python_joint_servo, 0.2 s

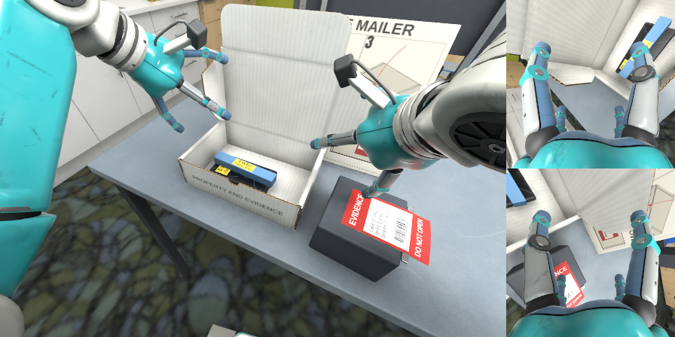R joints 24 17 -51 120 -8 -95 138, 427 -87 158, 70 3 -71, 15 -98 10, 126, tips 0 -73 123, 73 0 123, 0 73 123, -74 0 122. L joints 10 -7 4 120 12 -89 56, 477 198 175, 62 -30 -72, -54 -83 -12, 126, tips 0 73 123, 73 0 123, 0 -73 123, -73 0 123. Torso joints 596. Base. Head 14 46. Camera 154 19 351, 67 17 -72, 24 -97 0
right.servo_j([0.422, 0.298, -0.892, 2.089, -0.137, -1.654, 2.410])
right.gripper.move(0.126)
right.move_thumb(0.000, -0.073, 0.123)
right.move_index(0.073, 0.000, 0.123)
right.move_middle(0.000, 0.073, 0.123)
right.move_ring(-0.074, 0.000, 0.122)
left.servo_j([0.171, -0.121, 0.064, 2.094, 0.203, -1.556, 0.980])
left.gripper.move(0.126)
left.move_thumb(0.000, 0.073, 0.123)
left.move_index(0.073, 0.000, 0.123)
left.move_middle(0.000, -0.073, 0.123)
left.move_ring(-0.073, 0.000, 0.123)
torso.move(0.596)
base.move(0.000, 0.000, 0.000)
head.move(0.243, 0.801)

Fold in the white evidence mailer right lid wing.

right.servo_j([0.301, 0.488, -0.803, 2.220, -0.101, -1.470, 2.456])
right.move_ring(-0.073, 0.000, 0.123)
left.servo_j([0.198, -0.111, -0.075, 2.089, 0.026, -1.632, 0.981])
